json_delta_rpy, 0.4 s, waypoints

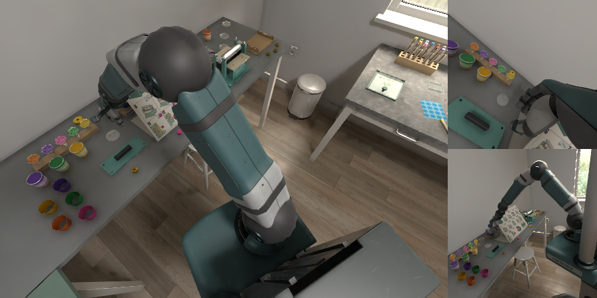R 622 255 1023, -2 3 -100, 94 35 0, 26, tips 15 27 124, 23 67 126, 6 67 126. Base. Head -28 58. Camera 1 141 1618, 47 -25 -85, -47 -88 0

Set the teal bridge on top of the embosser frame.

{"arm": {"position": {"x": -23.6, "y": 41.2, "z": -54.7}, "rotation": {"roll": 0.0, "pitch": 0.0, "yaw": 4.5}, "thumb": {"thumb_x": 0.0, "thumb_y": 0.1, "thumb_z": -0.3}, "index": {"index_x": 0.0, "index_y": -0.1, "index_z": 0.0}, "middle": {"middle_x": 0.0, "middle_y": 0.2, "middle_z": 0.1}}}
